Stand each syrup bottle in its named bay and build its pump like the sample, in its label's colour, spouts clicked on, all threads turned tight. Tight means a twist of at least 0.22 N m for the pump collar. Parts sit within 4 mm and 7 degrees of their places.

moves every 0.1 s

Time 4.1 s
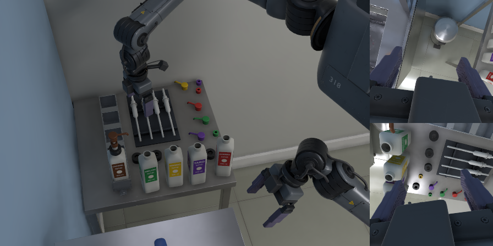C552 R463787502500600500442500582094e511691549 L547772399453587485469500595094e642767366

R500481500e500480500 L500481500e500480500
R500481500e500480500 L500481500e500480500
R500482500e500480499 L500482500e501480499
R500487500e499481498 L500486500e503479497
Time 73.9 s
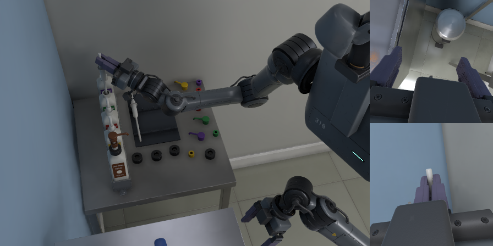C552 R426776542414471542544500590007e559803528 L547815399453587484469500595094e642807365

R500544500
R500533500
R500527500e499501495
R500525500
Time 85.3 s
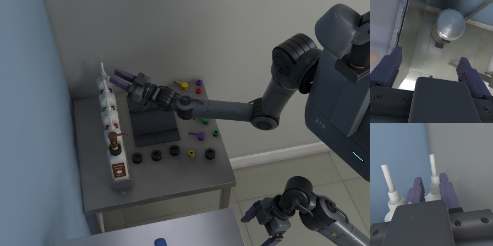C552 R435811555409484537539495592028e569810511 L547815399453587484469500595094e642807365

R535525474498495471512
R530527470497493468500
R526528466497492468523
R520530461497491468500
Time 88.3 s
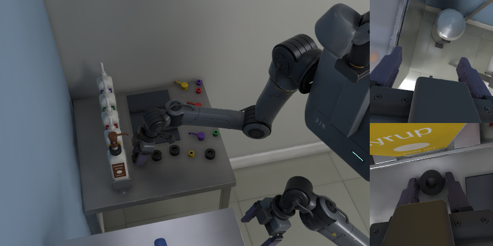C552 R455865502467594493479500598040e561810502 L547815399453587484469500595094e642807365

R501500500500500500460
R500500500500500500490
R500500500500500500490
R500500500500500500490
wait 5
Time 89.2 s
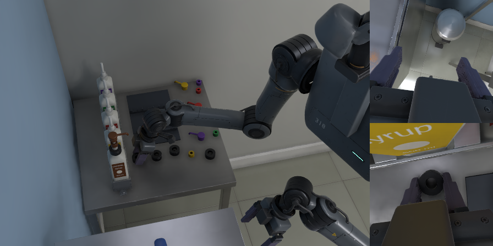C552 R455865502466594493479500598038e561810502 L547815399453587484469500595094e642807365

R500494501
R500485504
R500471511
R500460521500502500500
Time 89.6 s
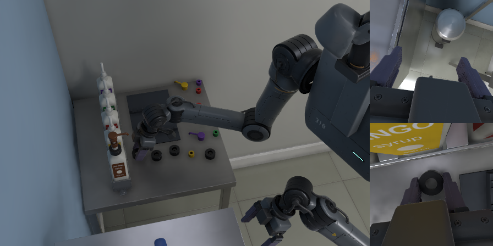C552 R455858504466594493479500598038e560810498 L547815399453587484469500595094e642807365

R500453533499509499500
R498451541499516498500
R492451546499519498500
R486452549499521498500
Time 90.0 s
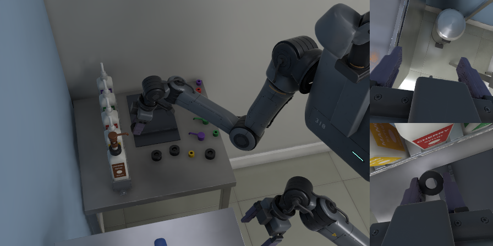C552 R454837521467594498498502600038e548807488 L547815399453587484469500595094e642807365

R480453549499521499500
R476455548499521500500
R475455547499521500500
R473455545500520501500
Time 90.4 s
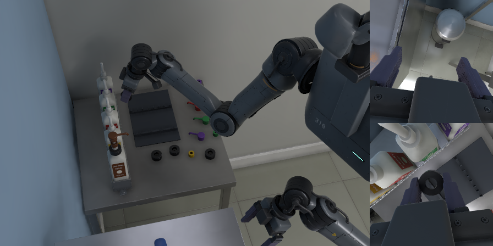C552 R445817542468595506530504595038e532799500 L547815399453587485469500595094e643807365

R471454541502515501500
R470455536503510501500
R469461527503505500500
R469470518502502500500
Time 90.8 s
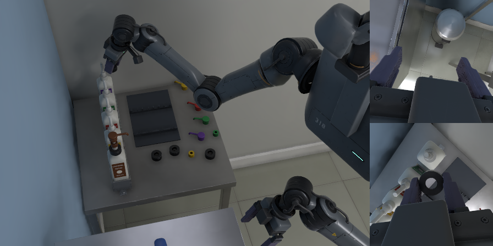C552 R432798558470594514546501589038e520786516 L547815400453587485469500595094e643807365

R475486512
R482500508501500501500
R491505504
hold
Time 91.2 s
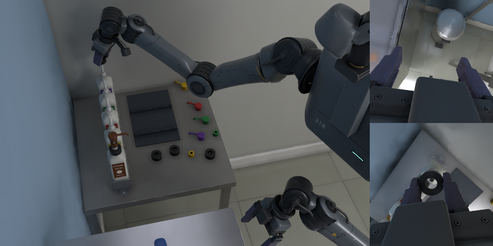C552 R423795562470594516547500588038e515779522 L547815399453587484469500595094e642807365

hold
hold
R500509499
R500520499
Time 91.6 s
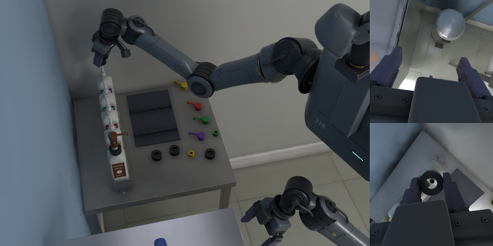C552 R423798562469594516546500589038e516780522 L547815399453587484469500595094e642807365

R501533499
R500538499
R500530499
R500517500
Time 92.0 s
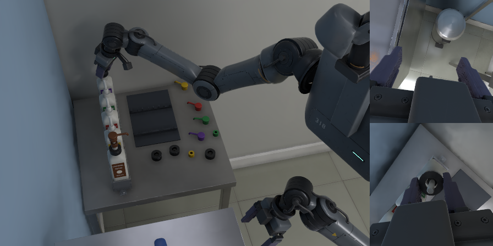C552 R423811562470594516546500589038e520784522 L547815399453587484469500595094e642807365

R500510501
R500508500
R500505500
hold
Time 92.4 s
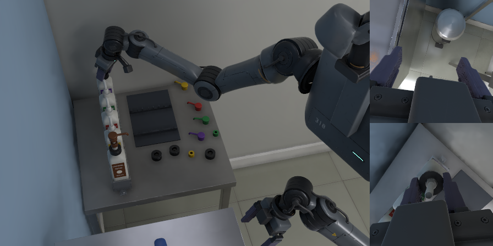C552 R423814562470594516546500589038e521785523 L547815399453587484469500595094e642807365

hold
R500499500
hold
hold
R500500500500500500511
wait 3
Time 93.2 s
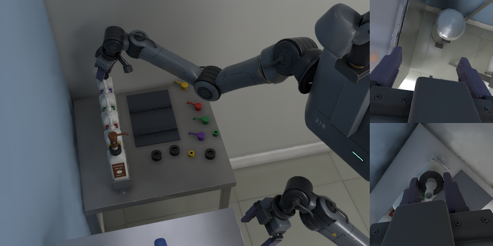C552 R423814562469594516546500589047e521785523 L547815399453587484469500595094e642807365

hold
hold
R500500500499500498500
R500501500497500494500
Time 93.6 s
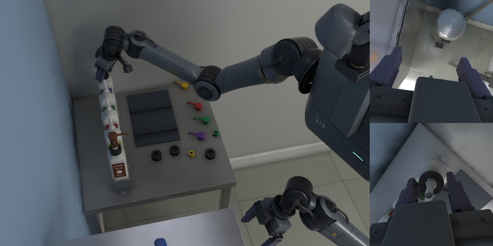C552 R424815562471594515546500589049e520784523 L547815399453587484469500595094e642807365

R499501500494500488500
R499501500491500482500
R500500500491500482500
R501500500493500486500
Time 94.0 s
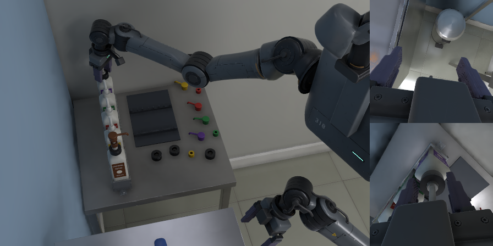C552 R423815562493600504546500589049e510769526 L547815399453587484469500595094e643807365

R502502500496490492500
R501501500499472497500e494478510
R500501500500460499500
R500500500500457500500
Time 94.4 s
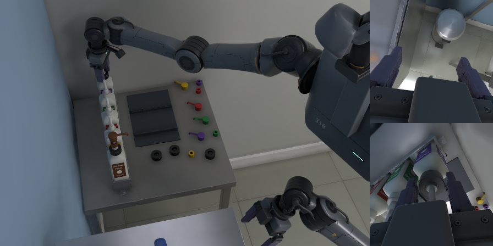C552 R424815562500600500520500598049e506757530 L547815399453587484469500595094e643807365

R500500499500456500500
R500500500500456500500
R500500500499456500500
R499499500499456500500
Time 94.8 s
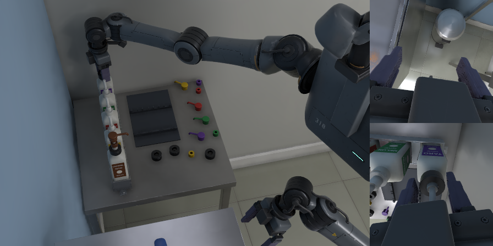C552 R424815562500600500447500585049e505751533 L547815399453587484469500595094e642807365

R500500500500466500483
R500500500500484500500
hold
hold
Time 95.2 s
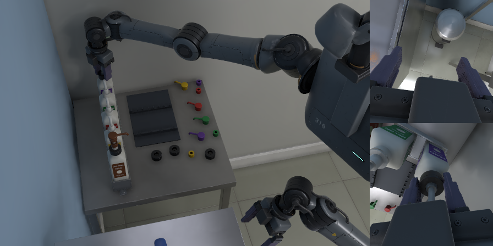C552 R424815562500600500424500565039e504748534 L547815399453587484469500595094e642807365

hold
hold
R500500500500500500492
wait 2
R500500500500523500500
R500500500500547500500
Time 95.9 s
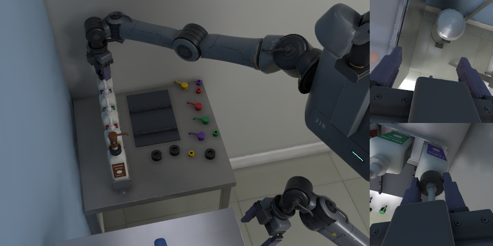C552 R423815562500600500442500581039e504749533 L547815399453587484469500595094e642807365

R500500500501554500500e504519495
R500500501501555500500
R500500501500555500500
R500500501500555500500
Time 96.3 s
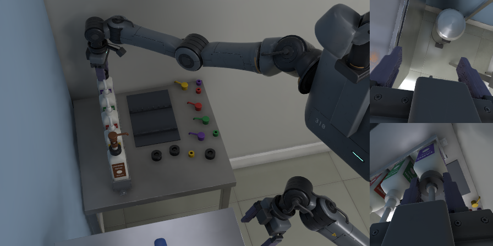C552 R423815562500600499521501598039e506757531 L547815399453587484469500595094e642807365

R500500500501555500500
R500501500501555499500
R500501501501554499500
R501500501501554500500
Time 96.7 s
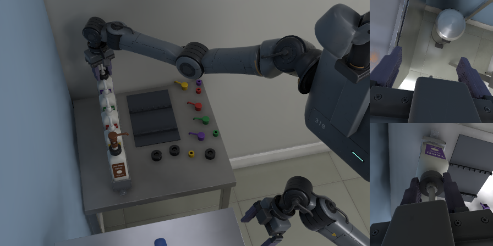C552 R423816562500600499587501549039e506762527 L547815399453587484469500595094e642807365

R501500500501555500500
R501500500501555499500
R500500501500554499500
R501500500500554499500
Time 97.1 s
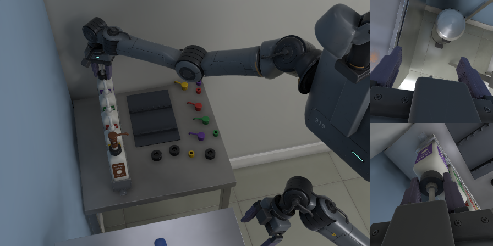C552 R423816562499600500595501468039e506763524 L547815399453587484469500595094e642807365

R501500500500555499500
R501500500500555499500
R501500500500554499500
R501500500500554499500e492483497
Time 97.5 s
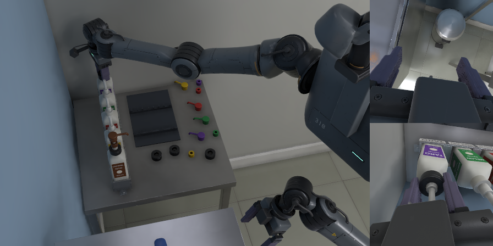C552 R423816562500600500540500408039e502758522 L547815399453587484469500595094e642807365

R501500500500555499500
R501500500500551500511
R501500500500532500500
hold
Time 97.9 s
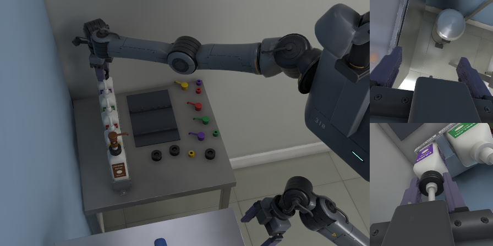C552 R424816562500600500481500402044e500751521 L547815399453587484469500595094e642807365

hold
hold
hold
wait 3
R499500500500476500500
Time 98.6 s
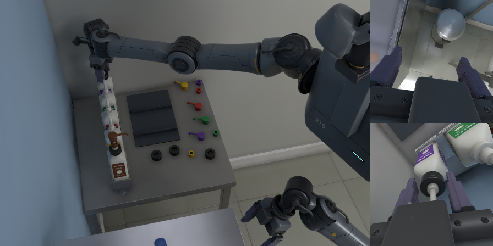C552 R424816562500600500481500402050e499751521 L547815399453587484469500595094e642807365

R498500499500451500500e506516503
R499501499500443500500
R499501500500443500500
R499500500500443500500
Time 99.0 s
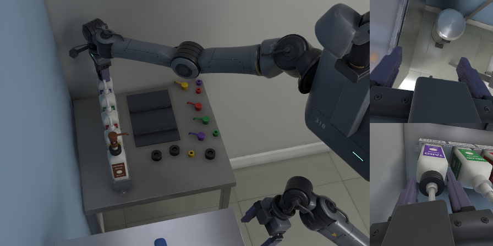C552 R423816562500600500558500418050e502758522 L547815399453587484469500595094e642807365

R500499500499442500500
R500500500499443500500
R500500500500443500500
R500500500500443500500
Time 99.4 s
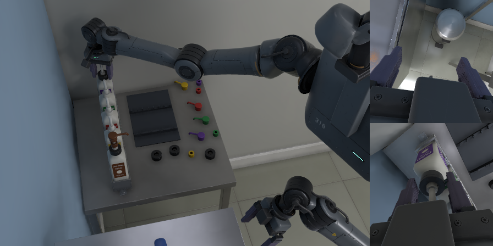C552 R423816562500600500600500493050e505762524 L547815399453587485469500595094e642807365

R500500500500443500500
R500500501500443500500
R500500501500443500500e500492510
R500500500499443500500
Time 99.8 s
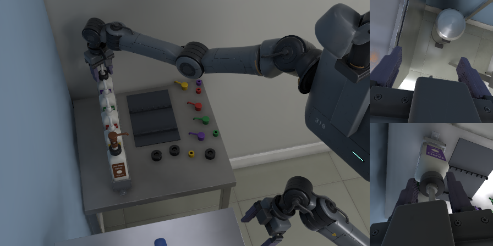C552 R423816562500600501569499572050e506761528 L547815399453587484469500595094e642807365

R500499500499443500500
R500500499500443500500
R500500499500443500500
R500500499499443500500
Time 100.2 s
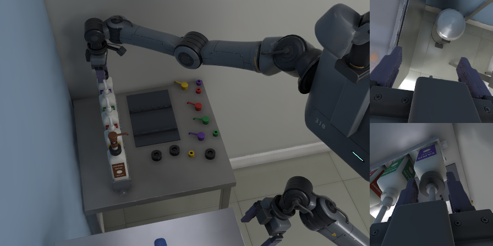C552 R423816562500600501488499599050e505754532 L547815399453587484469500595094e642807365

R500499500499443500500
R500500501500443500500
R500500500500447500483
R500500500500467500500
